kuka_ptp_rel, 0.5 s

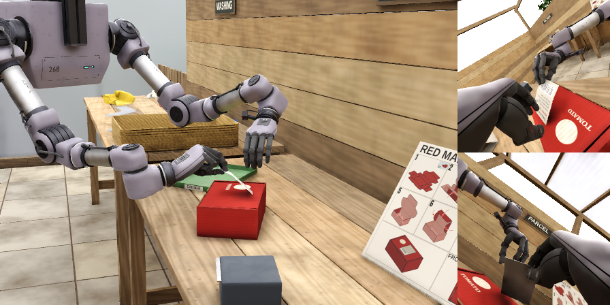R joints 29 -10 67 91 -58 -90, 634 75 158, 42 80 -42, 19 38 91, 0, tips 15 41 124, 21 53 125, 5 51 126, -12 43 56, -28 40 51. L joints 42 10 72 58 -89 -60, 647 192 153, 12 -28 -95, -37 88 -30, 26, tips 15 -26 124, 22 -67 126, 5 -68 125, -13 -68 122, -33 -69 109. Torso joints 444. Base. Camera 1552 -941 523, -64 73 -23, 75 66 1

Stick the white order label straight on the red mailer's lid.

R: PTP_REL {A1 0.20, A2 2.49, A3 -6.72, A4 6.07, A5 -1.65, A6 -7.47}
L: PTP_REL {A1 2.70, A2 -3.50, A3 -5.20, A4 -5.29, A5 1.02, A6 -1.48}
L: GRIP(26.7)
